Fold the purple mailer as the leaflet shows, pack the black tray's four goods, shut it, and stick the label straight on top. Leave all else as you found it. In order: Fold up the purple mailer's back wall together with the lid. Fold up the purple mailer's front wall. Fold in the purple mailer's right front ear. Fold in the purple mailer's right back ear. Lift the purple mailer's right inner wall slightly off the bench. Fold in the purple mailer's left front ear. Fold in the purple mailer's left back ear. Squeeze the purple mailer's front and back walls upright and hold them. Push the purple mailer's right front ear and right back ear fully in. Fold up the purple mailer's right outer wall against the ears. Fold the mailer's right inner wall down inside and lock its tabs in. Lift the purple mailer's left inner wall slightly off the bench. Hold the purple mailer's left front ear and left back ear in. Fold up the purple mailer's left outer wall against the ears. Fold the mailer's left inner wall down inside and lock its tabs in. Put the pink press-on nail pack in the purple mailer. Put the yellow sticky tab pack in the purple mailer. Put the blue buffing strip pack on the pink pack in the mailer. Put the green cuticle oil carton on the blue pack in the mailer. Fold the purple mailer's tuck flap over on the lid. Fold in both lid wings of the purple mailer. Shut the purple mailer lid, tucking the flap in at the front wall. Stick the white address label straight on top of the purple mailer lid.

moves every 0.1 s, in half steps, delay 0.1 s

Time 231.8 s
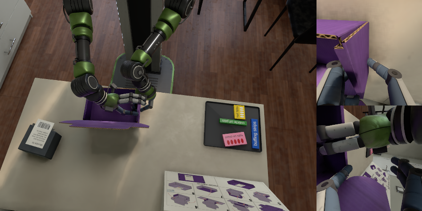C567 R483724345594534492535407515088t500452647i512558646m488558647e424673436 L485750354480594472598517488004t500502644i512480645m488481646e525676442

Rt500479497
Rt500476496
Rt500474495
Rt500472494
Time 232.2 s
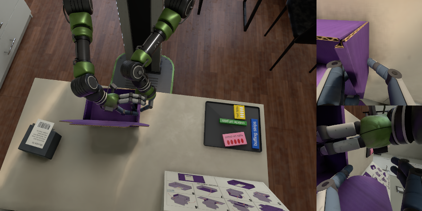C567 R483724345594534492535407515089t500452647i512558646m488558647e424672436 L485750354480594471598517488004t500502644i512480645m488481646e525676442

Rt500471493 Li500511497m500517493
Rt500469493
Rt500468492
Rt500466491
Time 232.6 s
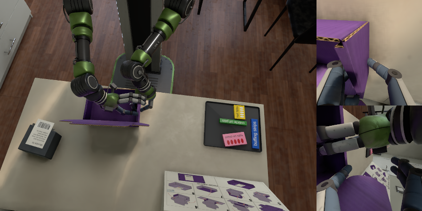C567 R483723345594534492535407515091t500450647i512558646m488558647e424672436 L485750354480594471598517488004t500502644i512481646m488482646e525676442

Rt500465490
R498514503t500489497i500494500m500495500 Lt500492496i500507497m500512495
R499504504t500505499i500487500m500488500 L500496500t500498499i500502499m500504499
R502492504t500508499i500487500 L500498500t500501500i500499500m500499500
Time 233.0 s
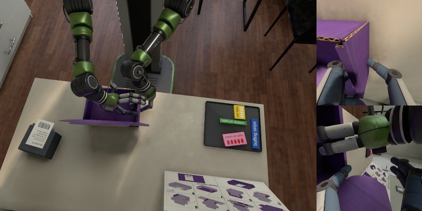C567 R483724345594534492535407515084t500452646i512552646m488553647e424673436 L485750354480594471598517488005t500503644i512480646m488481646e525676442

R504472505t500511500i500487500m500488500 L499498502t500502500i500498500m500498500
R505458504t500510500i500488500m500488500 L498500506t500503500i500497500m500497500
R501458506t500505500i500495500m500490500 L495500506t500505500i500495500m500496500
R489462504t500503500i500495500m500495500 L494500505t500520500i500487500m500487500
